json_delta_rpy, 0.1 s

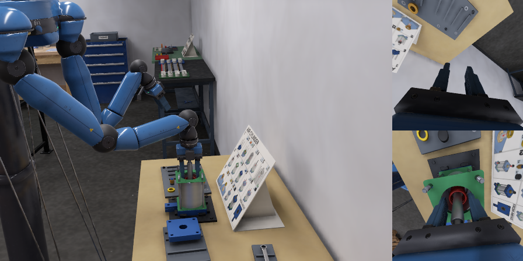R 536 106 158, 0 0 -100, 98 20 0, 47. L 382 467 332, 39 33 -86, -65 76 0, 36. Base. Camera 740 -1365 843, -11 94 -32, 99 11 -3

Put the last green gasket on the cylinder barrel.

{"right": {"grip": 0.46}}
